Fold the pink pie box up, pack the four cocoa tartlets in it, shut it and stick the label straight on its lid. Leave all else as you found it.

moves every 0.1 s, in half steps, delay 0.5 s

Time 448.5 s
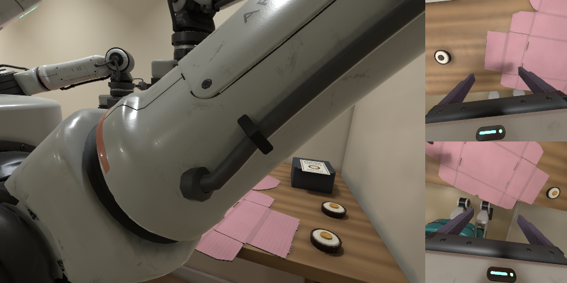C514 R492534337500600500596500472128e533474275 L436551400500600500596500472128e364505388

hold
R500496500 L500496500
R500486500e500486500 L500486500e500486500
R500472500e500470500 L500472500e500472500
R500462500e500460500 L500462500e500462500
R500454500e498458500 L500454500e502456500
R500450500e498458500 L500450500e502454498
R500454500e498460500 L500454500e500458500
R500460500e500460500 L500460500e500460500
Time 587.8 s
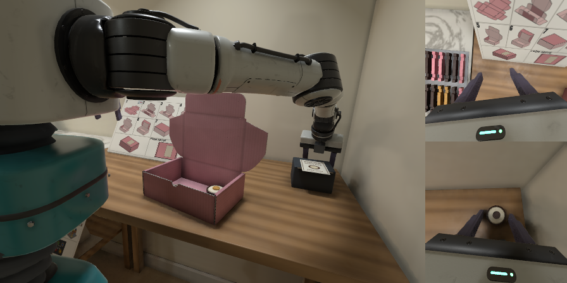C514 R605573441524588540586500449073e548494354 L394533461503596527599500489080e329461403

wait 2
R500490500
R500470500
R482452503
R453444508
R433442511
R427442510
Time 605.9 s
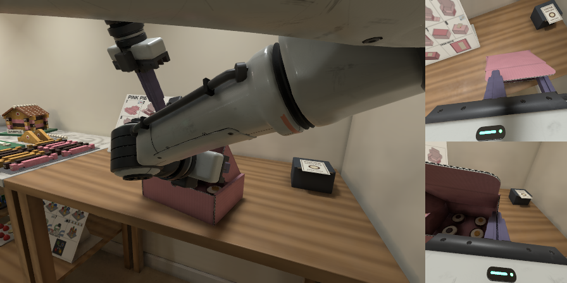C514 R509545367548537580586500448002e529488270 L468518383524588540586500448000e378454369

L501538508
L501516508498500502500
L499482504489498508500
L499454504482498513500e514492489
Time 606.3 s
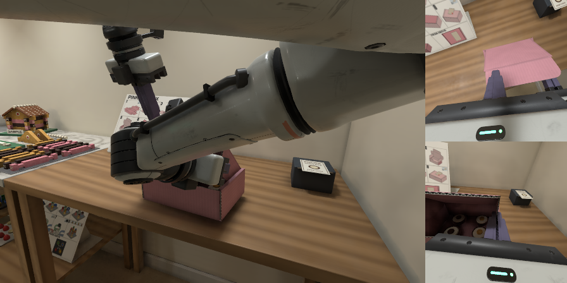C514 R509546367548536580586500449002e529488270 L466528380522591534585499448000e378457371

L504444511478500516500e528492483
L511444516476500514500
L508468511483500509500
hold
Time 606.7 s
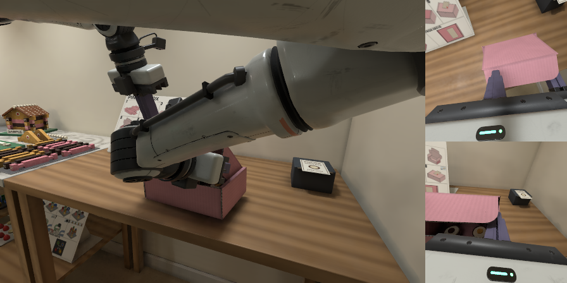C514 R509545367549536580585500448002e529488271 L466531380520592532585500448000e379459372

L498500502
hold
hold
hold
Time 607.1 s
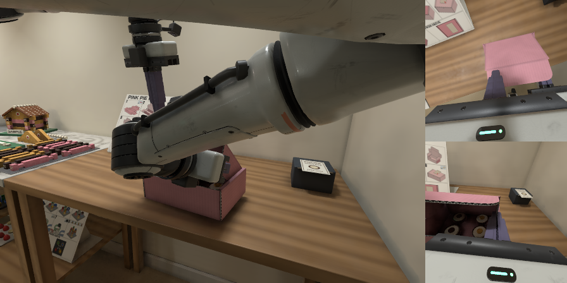C514 R509546367548538579586500448002e529488270 L468519382509598515585500448000e386459368

R500500500502500498520 L475500535498500500500
L453502569496500503500
R500498502 L455514583494500503500
R499496496 L473528580494500503500
R486482466500500498500 L502548569495500505500
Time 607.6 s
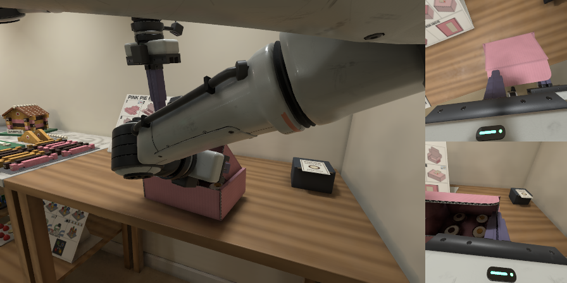C514 R509546367548538579586500448002e529488270 L467519383509598515585500448000e386459368

R475470437497498494500 L524564557495500505500e557546486
R494470440492494487500 L529578538e555546487
R517476459484488478500 L526586524
R533470478481484473500e512482429 L522594508
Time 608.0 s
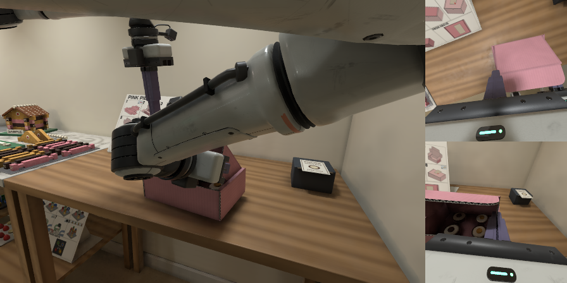C514 R509545367548537580586500449007e529488270 L459521397508599512585499448000e382464373

R537462492479484473500 L518588497
R525454502479484473500 L511552494
R509448507481486473500 L504516499
R501444506481486475500
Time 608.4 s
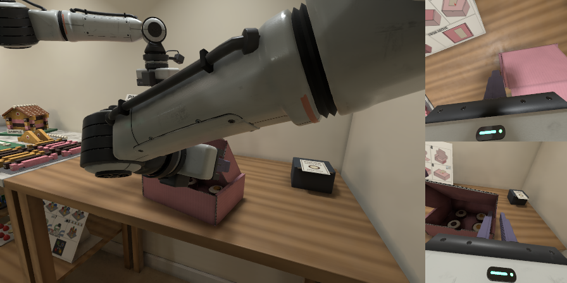C514 R507540356547537580587491452022e531483260 L463536408505600508585500448000e393475371

R499444504481484475530
R496444501481484473500e487452486
R494446501481486473500e485450494
R488450510481486473500e483450507
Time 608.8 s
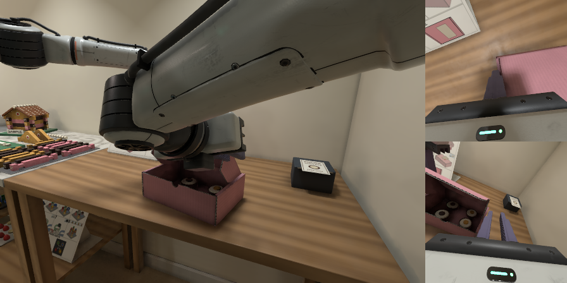C514 R513530355546540580588466467022e532477250 L466551408505599509585500448000e395481371

R482458523480484475500
R471476529480484475500
R456492530481484473500
R450500531483484472500
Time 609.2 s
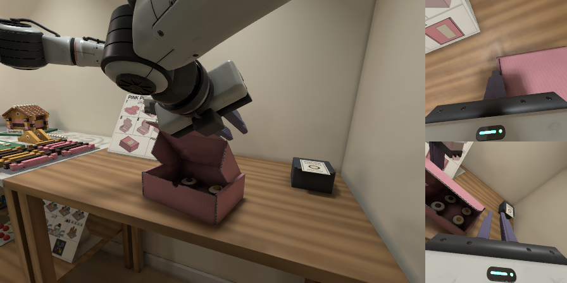C514 R513519355544542579583447482022e530469248 L466551408505599509585500448000e394481371

R450502531481486475500e460458566
R452504530481486475500e456460564
R450506531481484473500e455466560
R450506529481484473500e453470557
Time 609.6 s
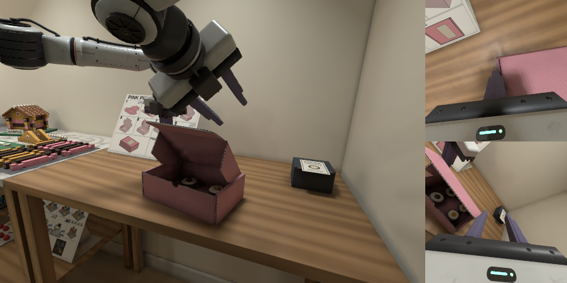C514 R507511360544546578570428503052e524457256 L466551408505599509585500448000e394481371

R452504530481484475500e452474553
R450504531481484475500e450476549
R454504526482484477500
R472502517489490486500
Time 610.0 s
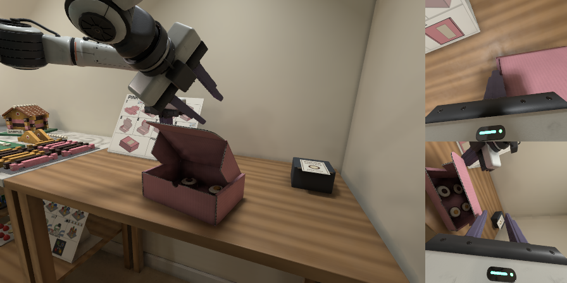C514 R497511366544547576554418519052e517450267 L466551408505599509585500448000e394481371

R491500506
R500502500500500500500
hold
L498504498
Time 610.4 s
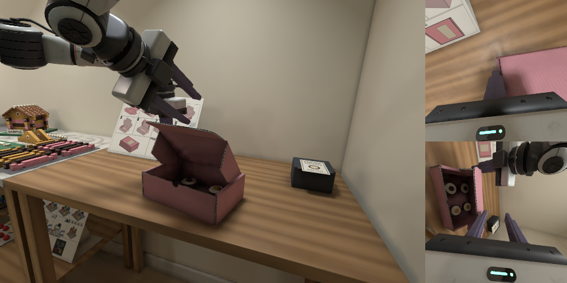C514 R486512373545549575533413537052e506444279 L466551408505599509585500448000e394481371

L497520494498498500500
R499504496 L498536490496498503500
R496522487500498500500 L499536492
R494542477 L499528496
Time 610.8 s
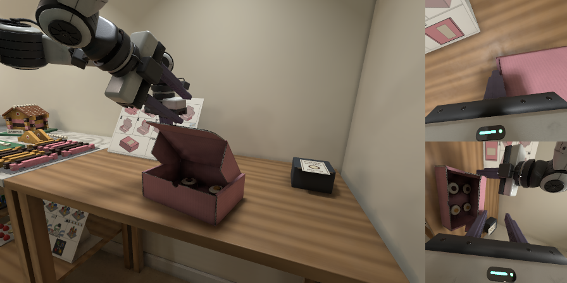C514 R482513375545550574526413543052e502443283 L466551408505599509585500448000e394481371

R492550477 L500518498
R493556483
R497562492e495524531 L500518498
R500562500
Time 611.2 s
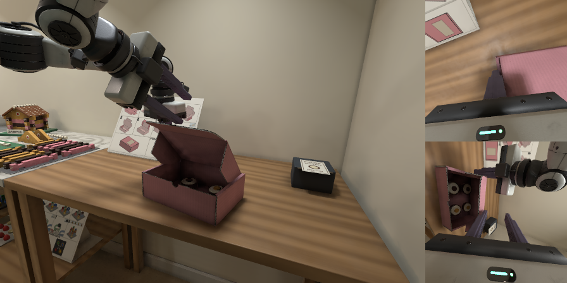C514 R482514374545550574526413543052e503443283 L466556407504600507586500449000e395484371

R506556509
R511548518
R514542522
R514540522
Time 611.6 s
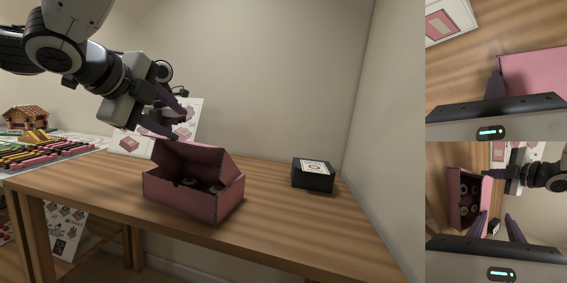C514 R480525369544550575525413543052e503448289 L466557407505600508586500449000e394485371

R511544518
R508544513500500500496
R503536506e512538512
R498526500500500500489e515536508
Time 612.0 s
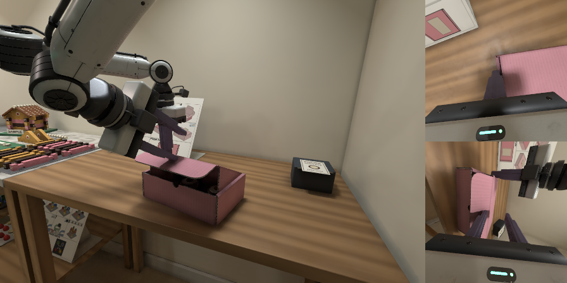C514 R481535370544550574526413543052e502454293 L466557407505600508586500449000e394485371

R495520495
R494518491500498500486
R494518489
R494518489496500503500
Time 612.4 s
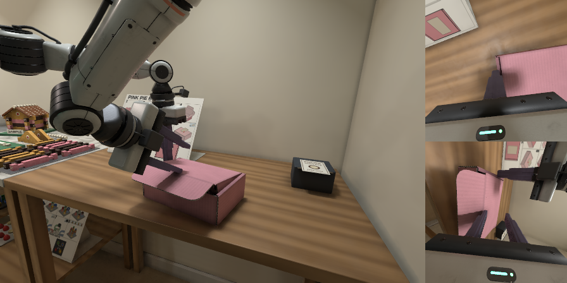C514 R483544373545550574526413543052e503461298 L466557407505600508586500449000e394485371

R497516494485502509500
R500512498472500515508
R497514492467500520500
R494516489467500520517
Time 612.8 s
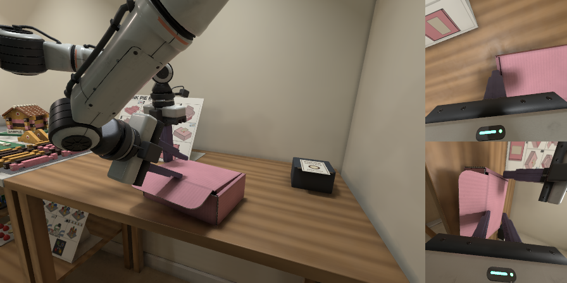C514 R482548372544550575525413543034e505466299 L466557407505600508586500449000e394485371

R492518487467500520500e507478481
R489524484465498520513e506484485
R492524487470498517500e505496493
R494524491478500514500e504504499
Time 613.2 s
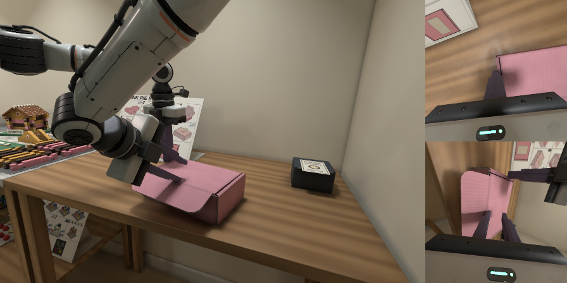C514 R481551371541562567531421553033e507464296 L466557407505600507586499449000e394485371

R495528495487500508500e503510504
R498530498e499514508
R500530500
R502526502
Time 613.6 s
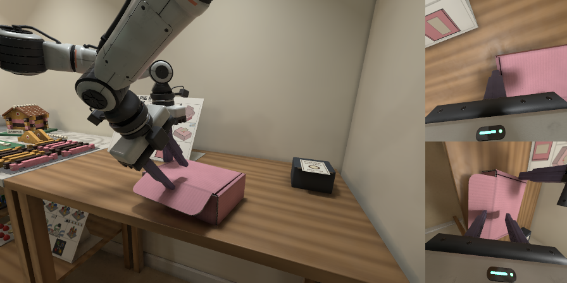C514 R480553368531579552540439569055e508461293 L466557407505600508586500449000e394485371

R505520503
hold
L500518498498500502500
hold
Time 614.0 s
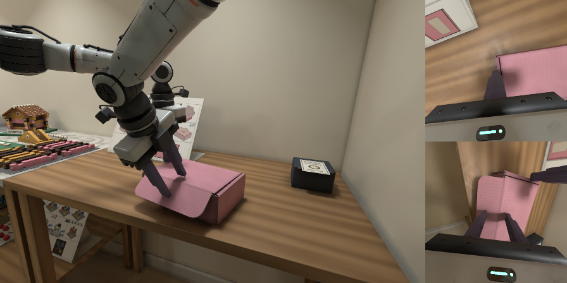C514 R478558367526586543544450574054e508462293 L466557407505600508586500449000e394485371

hold
R510494498491500506540
R515468493483498509540
R523444490480498512540
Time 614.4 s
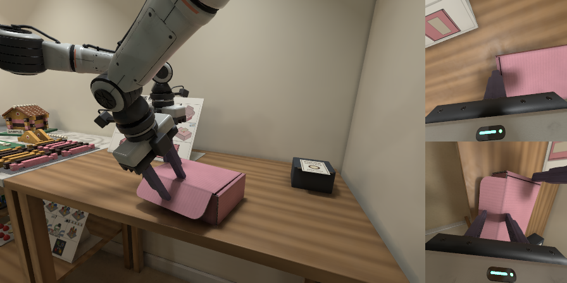C514 R478559367526586544544449574055e508463294 L466557407505600508586500449000e394485371

R524436486478500512540
R524438484478500512540
R520446486478500512533
R513468492487500508500
R504492499496500503500
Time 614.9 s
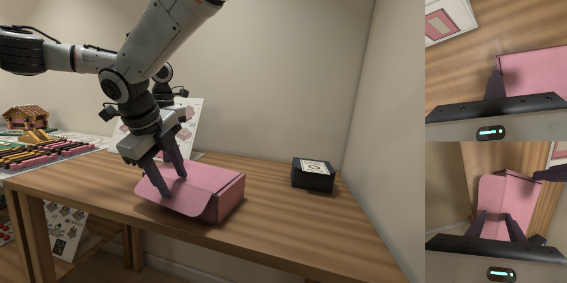C514 R480557366523589539545455577058e510461291 L466557407505600507586499449000e394485371

hold
hold
hold
hold
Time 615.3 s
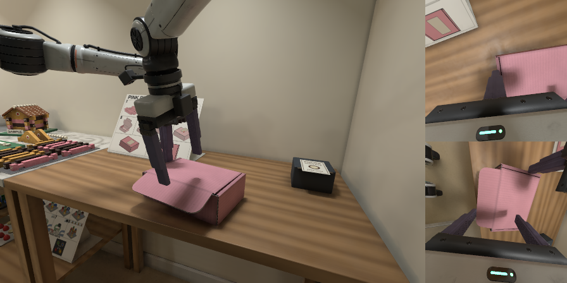C514 R485542362513597522548475584128e513458284 L466557406505600507586499449000e394485371

hold
hold
hold
R501504504
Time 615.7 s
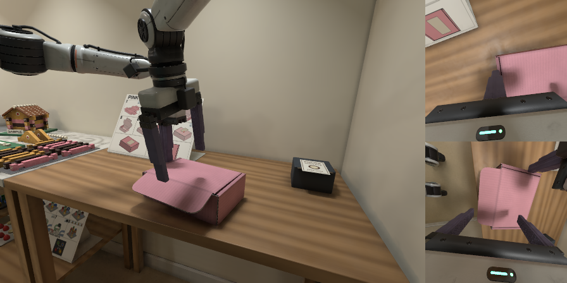C514 R485542361512597521548476584128e513458284 L466557406505600507586499449000e394485371

Re496494501
R502502502
hold
R502518498505500495500
R499548496518500489500
R497562496528500485500
R500556498530500485500
R503544508522500488500e494508513
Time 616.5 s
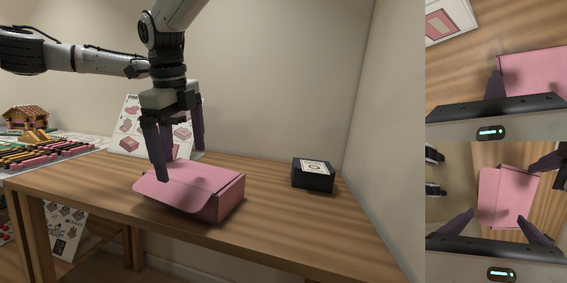C514 R485542362512597521548475584128e513458285 L466557406505600507586499449000e394485371

R507536519511500494500
R512528524504500497500
R514518520
R509512515
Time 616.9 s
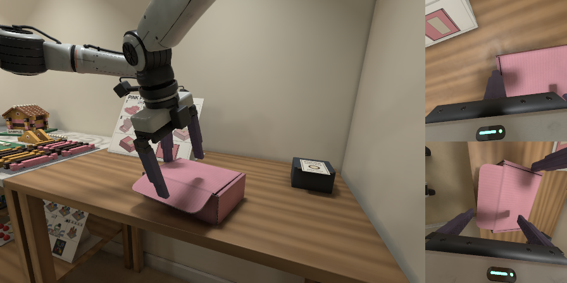C514 R485550361520592533546462580128e514459284 L466557406505600507586499449000e394485371

R506510513
R506502509
R506490509498500502500
R506476509495500505500
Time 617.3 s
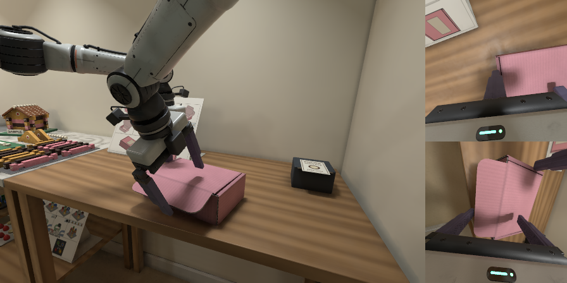C514 R486558364525587543543450575128e513462288 L466557406505600507586499449000e394485371

R505464507489500506500
R506458509485500509500
R506458513482500511500
R509460517480500512500e491492508
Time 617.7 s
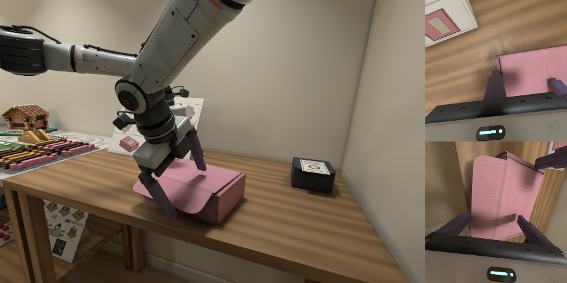C514 R487560366525587543543451575128e513463289 L466557406505600508586499449000e394485371

R511462518480500512500
R512472524484500511500
R515488528487500508500
R517502530491500506500
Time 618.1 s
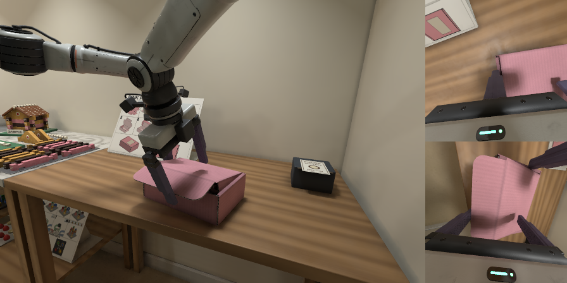C514 R488553367520591535546459579128e513461287 L466557407505600508586499449000e394485371

R518514532
R518522532504502497500
R520522533509502494500
R520518533511500494500
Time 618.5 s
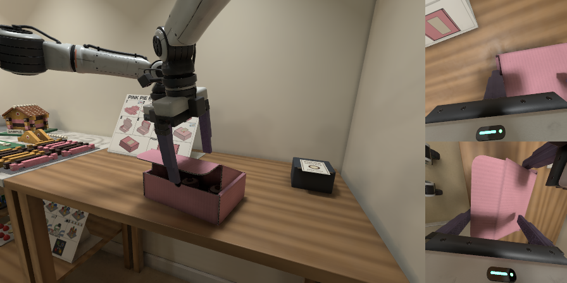C514 R490545370512597520548477584128e511461290 L466557406505600508586499449000e394485371

R518516532513500494500e497502505
R513510526511500494500
R506504513
hold
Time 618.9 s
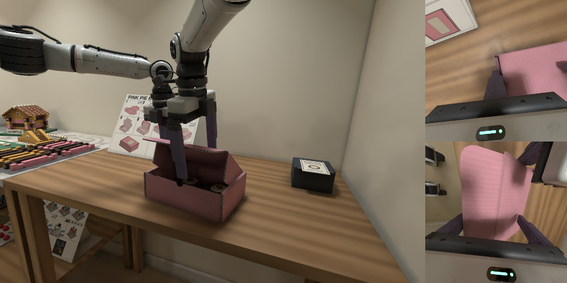C514 R494548377510598518549480585128e509466295 L466557406505600508586499449000e394485371

hold
hold
R503500506506498497500 L498522498
R506498511513494492500 L498526500
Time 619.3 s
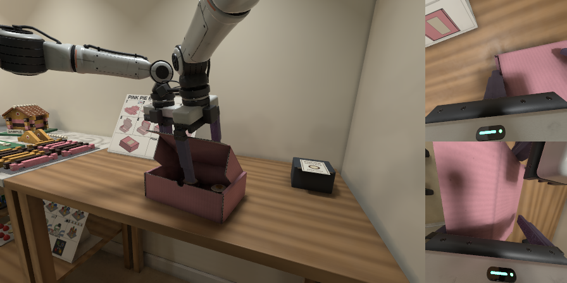C514 R497550382514596525548471583128e508467296 L466557406505600508586499449000e394485371

R506496513515494491500
R507496515517494491500
R511490518522496488500
R514484522528498485500
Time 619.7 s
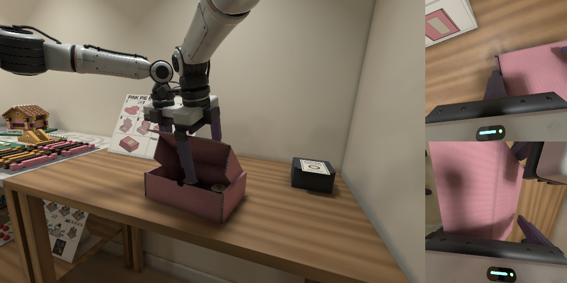C514 R497550383515595527547469583128e509466296 L466557406505600508586499449000e394485371

R514486522532500484500
R512488520532500484500e514504485
R512492520530500485500e515516491
R512496522528500485500
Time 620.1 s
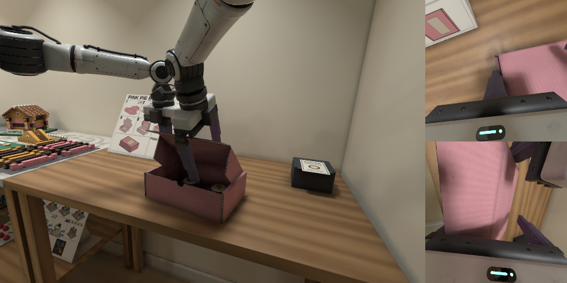C514 R498549385520590539541456580128e510465293 L466557406506600507586499449000e394485371

R514500524526500487500
R515502526524500488500
R517502528524500488500
R518502532524500488500
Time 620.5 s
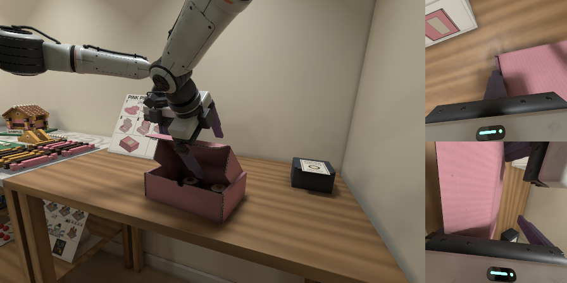C514 R500545389530575559534434567128e512463290 L466557406506600508586499449000e394485371

R518502533522502488500
R518502533518502489500 L496526499
R518500533515502491500
R518498532513502494500
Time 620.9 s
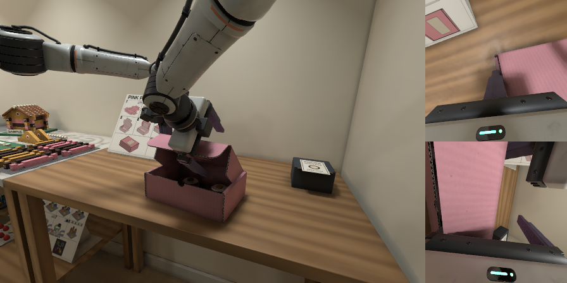C514 R502543393536559572526419552128e514467290 L466557406506600508586499449000e394485371

R514498520
R508500509
hold
hold
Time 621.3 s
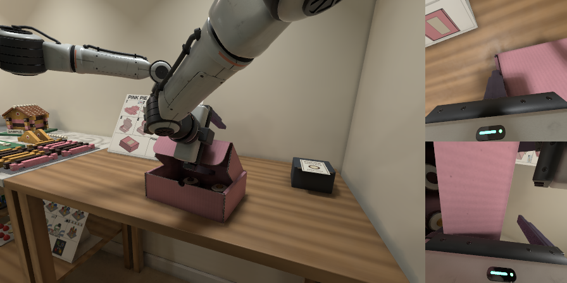C514 R505543400540543581519410538128e515476292 L466557406506600508586499449000e394485372

hold
R489488471
R471472438500500498500
R461466427
R458464430496500501500
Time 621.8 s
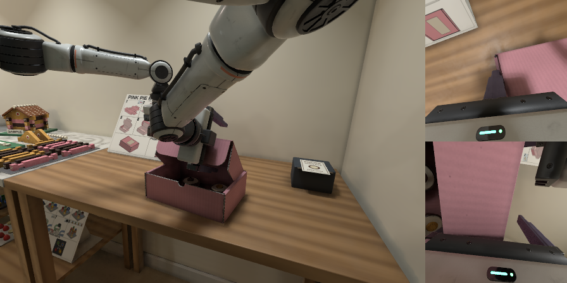C514 R506542402541540582518408535128e515477293 L466557406506600508586499449000e394485372

R454466433e503466479
R452468433494502503500e497464484
R450468435492502503500e492464489
R449468438492500503500e490462490
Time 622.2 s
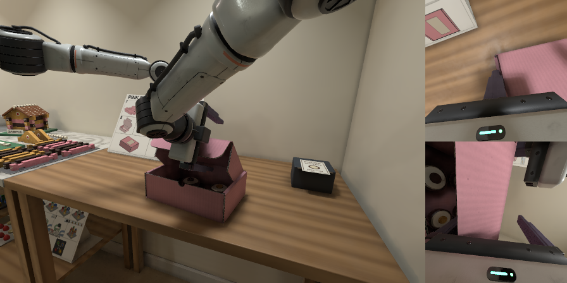C514 R500537390540539583517408535128e518473287 L466557406506600508586499449000e394485372

R451468439492500503500
R456466445492502501460
R474460468492502501460
R492454491490500504460
